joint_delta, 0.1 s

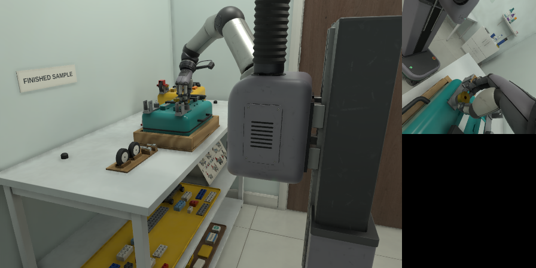R joints 148 29 -34 72 23 -93 -138, 406 -405 930, 0 0 -100, 0 100 0, 17, tips 12 24 104, 20 55 105, 5 53 105, -9 36 47. Torso joints 638. Base. Camera -30 613 1153, 33 -89 -31, -94 -34 -1

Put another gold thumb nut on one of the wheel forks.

R502500497509505511506485t502517495i499490497m500495498r500499500 B500500500
